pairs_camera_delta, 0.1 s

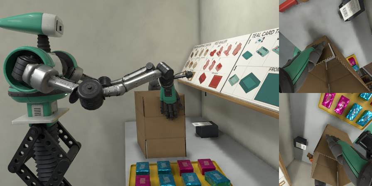R 175 21 1173, 26 8 96, 0 100 -8, 30, tips 56 104 74, 27 143 97, 6 155 100, -16 148 94, -40 124 83. L 124 26 1365, 16 51 -85, -4 -85 -52, 28, tips 55 -104 74, 26 -141 100, 4 -154 101, -18 -146 95, -40 -124 83. Base. Camera 503, -6 -99 -14

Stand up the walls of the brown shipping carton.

R: position x=+12 y=-17 z=+21 rotation rx=+7.8 ry=+8.3 rz=+4.9 grip=-1 index index_x=-1 index_y=+0 index_z=+0 middle middle_x=-2 middle_y=-2 middle_z=+2 ring ring_x=-2 ring_y=-3 ring_z=+4 little little_x=+0 little_y=-1 little_z=+1 | L: position x=+0 y=+0 z=-3 rotation rx=-0.5 ry=+0.1 rz=-0.1 grip=-1 thumb thumb_x=+0 thumb_y=+0 thumb_z=+0 index index_x=+0 index_y=-2 index_z=-2 middle middle_x=+0 middle_y=+1 middle_z=+1 ring ring_x=+0 ring_y=+0 ring_z=+1 little little_x=+0 little_y=+2 little_z=+2 | base forward=+0 left=+0 turn_left=+0.0
